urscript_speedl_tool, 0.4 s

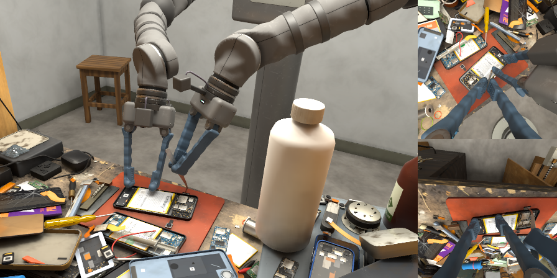R -115 424 598, -7 91 -42, 99 0 -16, 36. L -38 377 590, -43 87 -23, -42 3 91, 1. Camera 455, 3 47 88, 100 -6 0

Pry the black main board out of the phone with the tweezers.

speedl(in_tool([0.000, 0.000, 0.000, 0.00, 0.00, 0.00]), a=5) # right
rq_move(181) # right
speedl(in_tool([-0.007, 0.013, -0.004, 0.00, 0.00, 0.00]), a=5) # left
rq_move(254) # left
